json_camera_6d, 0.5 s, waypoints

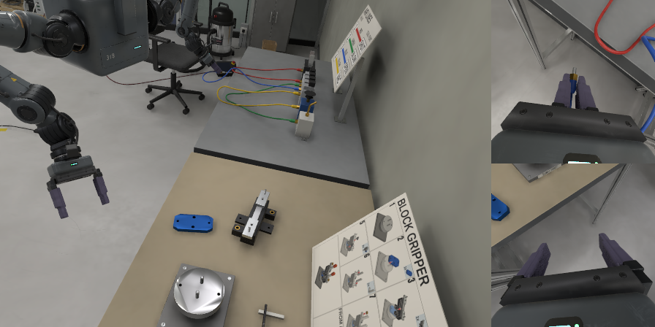R -410 109 839, 32 95 2, -65 23 -73, 94. L -154 -528 1863, 58 50 65, 33 59 -74, 15. Base. Camera 1556, 13 -78 -62
{"right": {"position": [-0.410, 0.109, 0.839], "rotation": [0.692, -0.223, -0.686, -0.645, 0.234, -0.727], "gripper": 0.094}, "left": {"position": [-0.154, -0.528, 1.863], "rotation": [0.747, -0.641, -0.176, 0.329, 0.587, -0.740], "gripper": 0.015}, "base": [0.000, 0.000, 0.000]}

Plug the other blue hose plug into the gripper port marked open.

{"right": {"position": [-0.409, 0.109, 0.840], "rotation": [0.692, -0.223, -0.686, -0.645, 0.234, -0.727], "gripper": 0.094}, "left": {"position": [-0.151, -0.555, 1.859], "rotation": [0.761, -0.610, -0.221, 0.290, 0.625, -0.725], "gripper": 0.000}, "base": [0.000, 0.000, 0.000]}
